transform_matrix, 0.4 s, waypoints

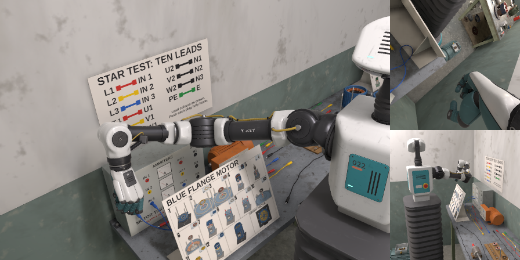R 406 -542 295, 27 -40 -88, 1 91 -41, 11, tips 17 28 106, 18 66 108, 6 43 74, -10 40 66, -21 39 59. Base. Camera 779 179 1004, -59 -62 -52, -68 73 -9
matrix: -0.962 0.007 0.273 0.406 -0.107 0.911 -0.398 -0.542 -0.252 -0.412 -0.876 0.295; gripper: 0.011; thumb: 0.017 0.028 0.106; index: 0.018 0.066 0.108; middle: 0.006 0.043 0.074; ring: -0.010 0.040 0.066; little: -0.021 0.039 0.059
base: 0.000 0.000 0.000

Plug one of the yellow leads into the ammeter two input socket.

matrix: -0.961 -0.004 0.277 0.410 -0.119 0.909 -0.400 -0.542 -0.250 -0.417 -0.874 0.294; thumb: 0.017 0.029 0.106; index: 0.018 0.065 0.107; middle: 0.006 0.043 0.073
base: -0.025 -0.002 -0.025
